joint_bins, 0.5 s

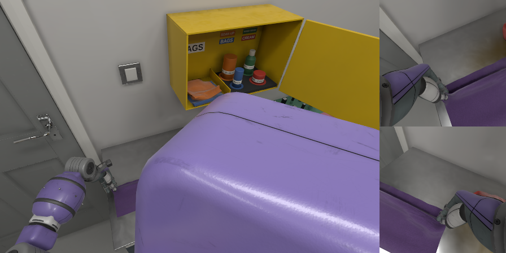R joints 86 26 -61 64 63 -73 38, 606 -122 34, -39 25 -89, 91 0 -41, 0, tips 13 48 122, 22 50 126, 4 54 129, -13 47 121. L joints 90 26 -66 60 67 -70 35, 616 127 36, -39 -24 -89, -91 0 40, 0, tips 15 -41 125, 22 -51 126, 8 -49 125, -13 -47 122. Torso joints 427. Base. Camera 109 11 824, 65 -29 -70, -39 -92 2

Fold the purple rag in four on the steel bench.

135 116 127 101 130 126 114 0 128 128 128 128 128 128 128 128 128 128 128 128 133 114 127 99 131 125 113 1 128 128 128 128 128 128 128 128 128 128 128 128 128 128 128 128
